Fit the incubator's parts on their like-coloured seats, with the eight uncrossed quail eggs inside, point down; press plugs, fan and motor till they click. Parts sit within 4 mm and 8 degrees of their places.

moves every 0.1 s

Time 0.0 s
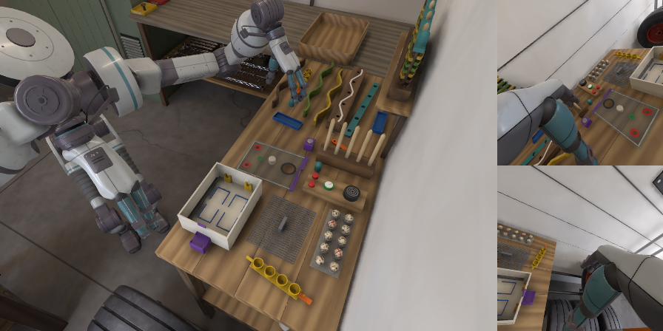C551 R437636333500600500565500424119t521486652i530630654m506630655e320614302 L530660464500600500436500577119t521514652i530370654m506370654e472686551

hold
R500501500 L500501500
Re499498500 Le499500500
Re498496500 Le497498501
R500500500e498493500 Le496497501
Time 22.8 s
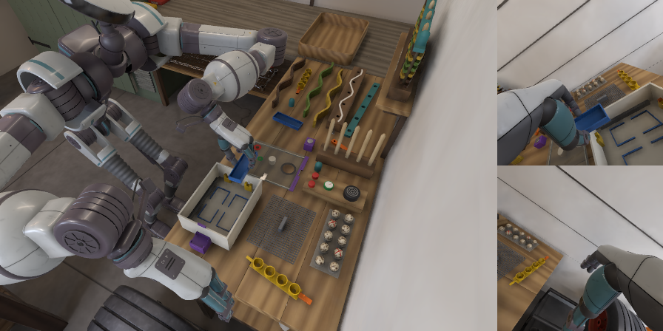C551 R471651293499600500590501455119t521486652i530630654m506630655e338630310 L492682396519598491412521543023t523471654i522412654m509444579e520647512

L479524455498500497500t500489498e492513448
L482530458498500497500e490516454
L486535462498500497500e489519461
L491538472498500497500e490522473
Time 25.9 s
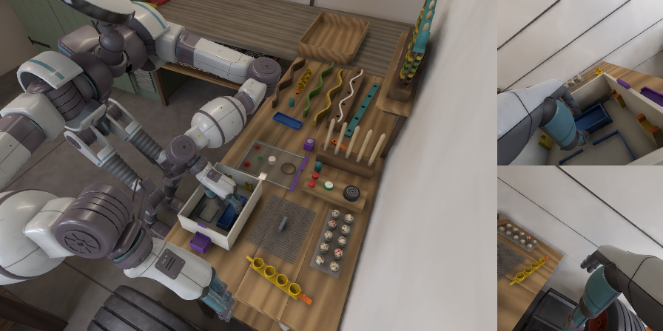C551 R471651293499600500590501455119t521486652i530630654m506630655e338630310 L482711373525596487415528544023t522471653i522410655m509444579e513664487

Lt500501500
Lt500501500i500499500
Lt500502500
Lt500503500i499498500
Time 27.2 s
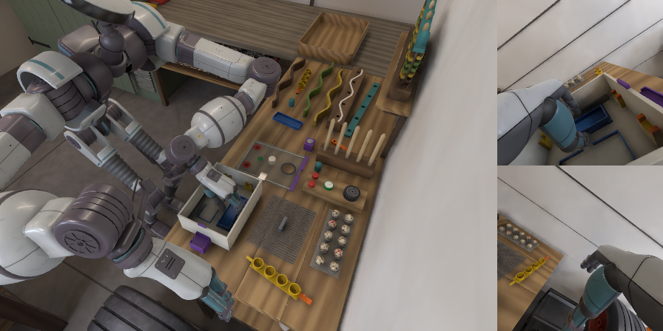C551 R471651293499600500590501455119t521486652i530630654m506630655e338630310 L482711374525596487414528544028t522475653i522408655m509444579e513664487

L499477503501502501500t500499500i501502500m500502514e504484502
L498464512501507501500t500495500i501506500e509478516
L499460523501512502500t500491500i501509500e514475535
L505461535501516503500t500489500i501511500e515474553
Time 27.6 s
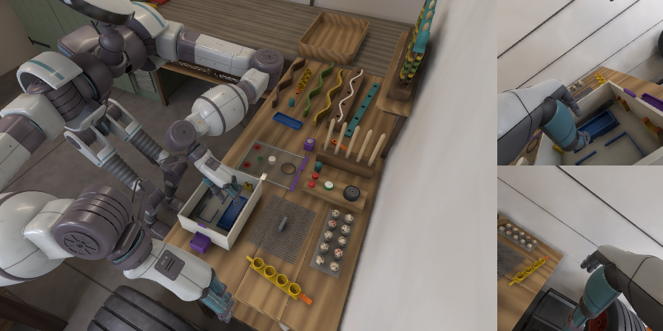C551 R471651292499600500590501455119t521486652i530630654m506630655e338630310 L481699378523596487419526552021t522471653i523414655m509446592e516656493

L511468542501518503500t500498499i500503499e515476570
L517476546502519503500t500495499i501507499m500500498e511481581
L520481548502519503500t499500500i500502500m500499500e505484587
L524486549503519504500t499498501m500500501e498487589
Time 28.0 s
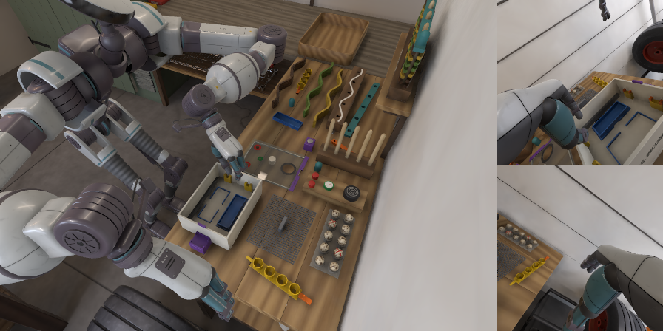C551 R471651293499600500590501455119t521486652i530630654m506630655e338629310 L487688396516597484434522572011t522465653i524421654m509446591e521647523

L525490550503519503500t500498501e491489588
L527493549502519503500t500498500i500503500m500500501e485490587
L528496549502519503500t501493498i501508498m500500497e479490581
L529498549503518503500t500499500i500500501m500499500e476491575
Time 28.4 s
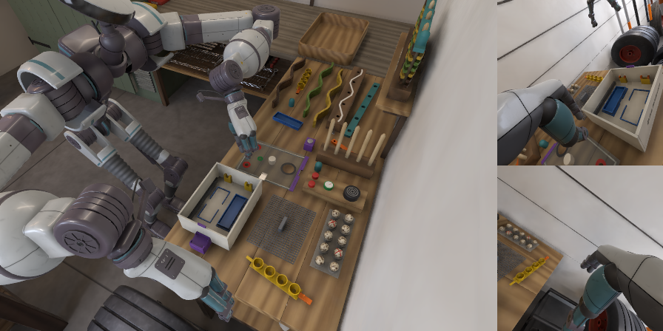C551 R471651293499600500590501455119t521486652i530630654m506630655e338630310 L497685416509599485455517588007t522462653i524424654m509446592e516643558

L530499549503517502500i500497500e474492567
L530502548503517502500m500500502e474494558
Re500498499 L530502548503518502500e474495550
L531501548503518502500e474497545
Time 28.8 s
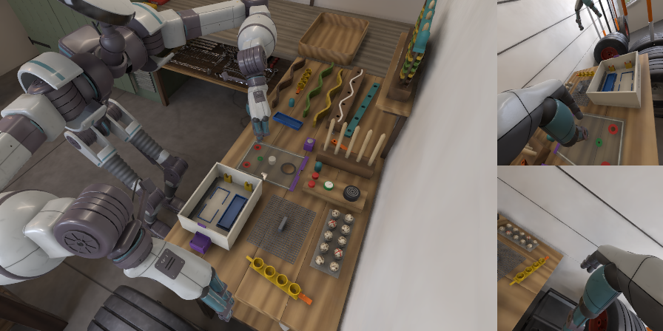C551 R471651293499600500590501455119t521486652i530630654m506630655e338630310 L509686435504599488478512597009t522462653i524422654m509445593e506640582

L530502548503518502500e477499535
L530506548503518501500e480502528
L530508547503518501500e483503523
L530509547504518501500
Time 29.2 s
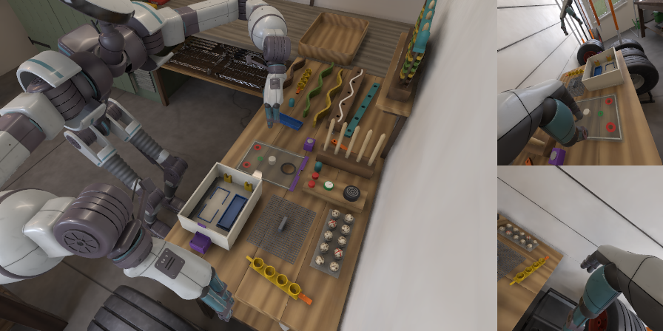C551 R471651293499600500590501455119t521486652i530630654m506630655e338629310 L521687455500600491503509600009t521463653i524421654m509446593e497640595

L529511547504518500500
L528515546504519500500
L526520544504519500500
L522525537504517499500e499504501
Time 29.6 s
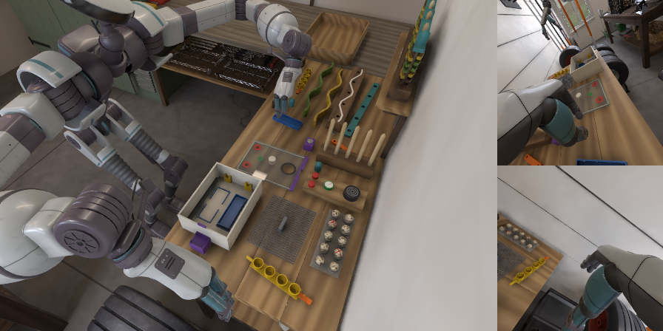C551 R471651293499600500590501455119t521486652i530630654m506630655e338629310 L532693474499600496529504596009t521463653i524421654m509446593e493643600

L517528529504514499500
L510524518503510500500
L505518510502506500500
L502512504501503500500
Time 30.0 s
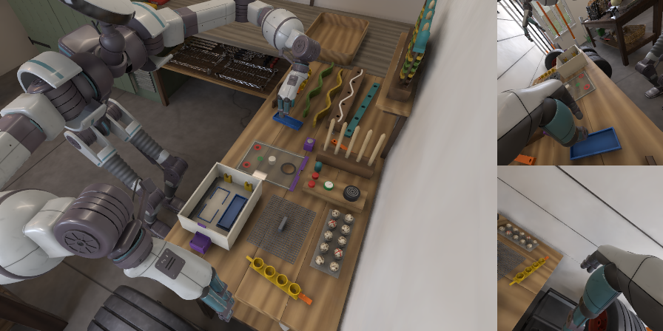C551 R471651293499600500590501455119t521486652i530630654m506630655e338629310 L537702482500600499543501590009t521463653i524421654m509446593e493645600

L501507502
L500503500501501500500
hold
hold
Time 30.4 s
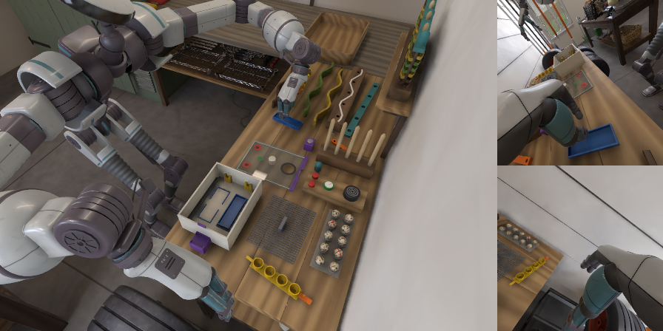C551 R471651293499600500590501455119t521486652i530630654m506630655e338629310 L537704483500600500545500590009t521463653i524421654m509446593e494646599

hold
hold
L503507501500500499500
L505515502
L505522502
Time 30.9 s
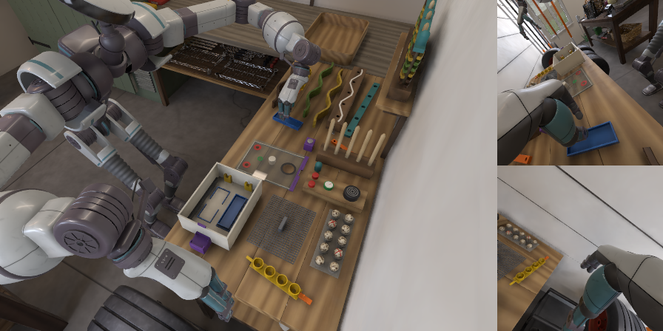C551 R471651293499600500590501455119t521486652i530630654m506630655e338629310 L538707483500600500544500590009t521463653i524421654m509446593e494646599

L503523501
L502518500
L501512500
L500506500
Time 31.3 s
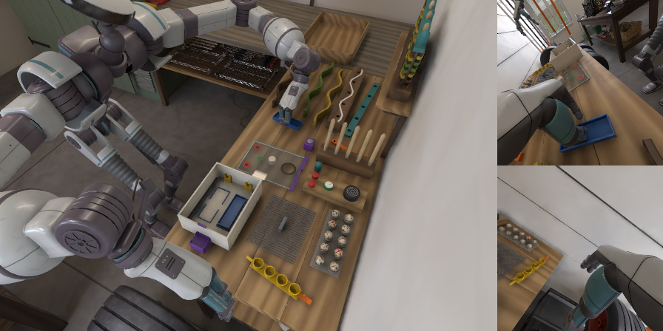C551 R471651293499600500590501455119t521486652i530630654m506630655e338629310 L539714483500600500545500590009t521463653i524421654m509446593e494649598

hold
hold
Lt500497500
Lt500494500i500503501
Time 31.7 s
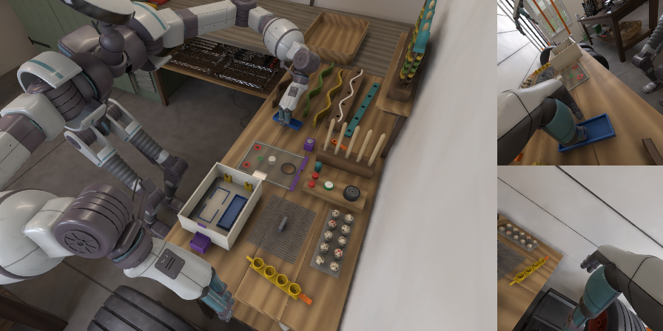C551 R471651293499600500590501455119t521486652i530630654m506630655e338629310 L539715483500600500545500590007t522461653i524421654m509446593e494649598

Lt500494500
Lt500494500i500504500
Lt500495500i501506500
Lt500495500i501506500
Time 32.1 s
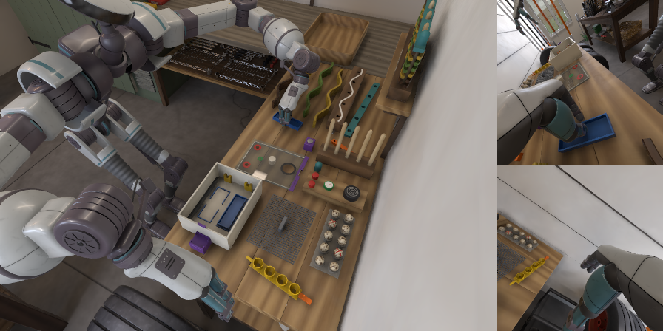C551 R471651293499600500590501455119t521486652i530630654m506630655e338629310 L539715483500600500545500590000t522454654i524427655m509446593e494649598

Lt500495500i501506500
Lt500495500i501506500
L500499500t500499499i500503499
L500492500t500494498i501507498m500500498e500493501
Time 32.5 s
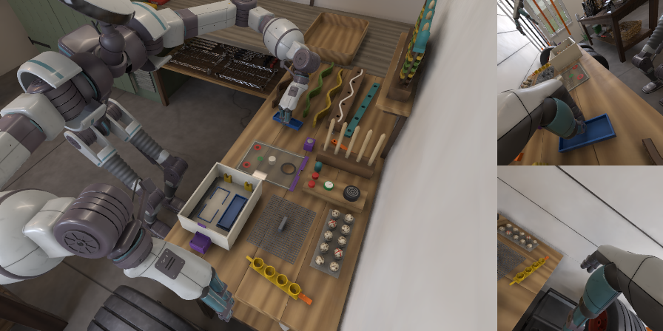C551 R471651293499600500590501455119t521486652i530630654m506630655e338629310 L539715483500600500545500590000t522452654i525431655m509446593e494649598

L500484500t501489495i502511495m500501496
L500482500t501485495i502513495
L500487500m500500496
L500492500i502513495m500500496
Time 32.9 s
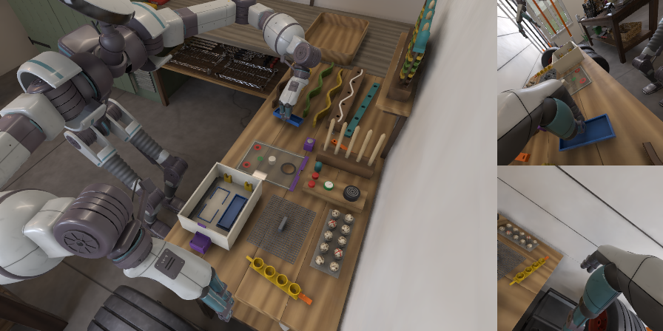C551 R471651293499600500590501455119t521486652i530630654m506630655e338629310 L539708483501600500544500590000t521450653i525432655m509446588e494646599

L500495500m500500496
L500498500m500500496
hold
Lt502487495m500500496
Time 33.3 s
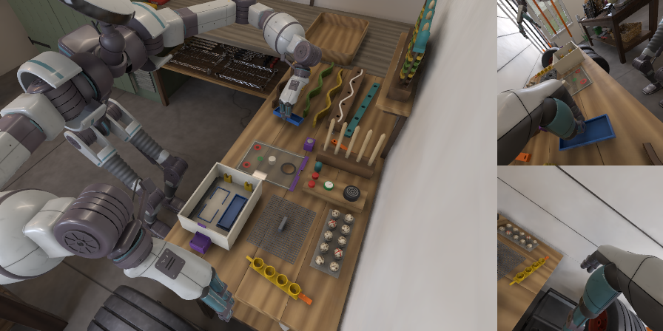C551 R471651293499600500590501455119t521486652i530630654m506630655e338629310 L539707483500600500544500590000t521450653i525432655m509446584e494646599

hold
Lm500500496
hold
hold
